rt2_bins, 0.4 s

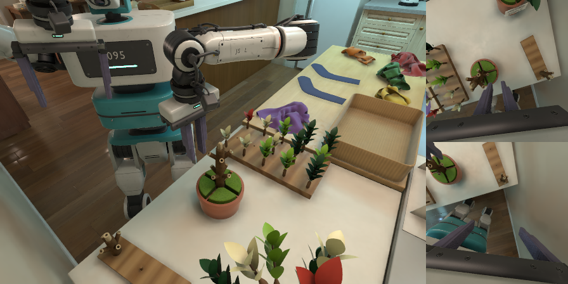R 285 -76 428, -9 -17 -98, 36 -92 12, 128. L 371 198 294, -5 2 -100, 56 -83 -5, 24. Base. Camera 808 202 694, -76 7 -65, 11 99 -2

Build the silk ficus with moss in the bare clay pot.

0 128 128 128 128 128 128 0 157 63 90 126 130 82 179 128 128 128
